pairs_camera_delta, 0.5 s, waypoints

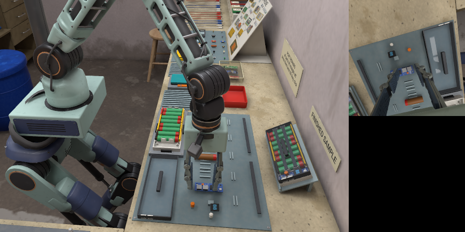R 72 166 778, 1 83 56, -100 -4 8, 50. Camera 1421, -1 -82 -57

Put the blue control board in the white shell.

position x=+0 y=+4 z=+2 rotation rx=+0.0 ry=+0.0 rz=+0.0 grip=-50
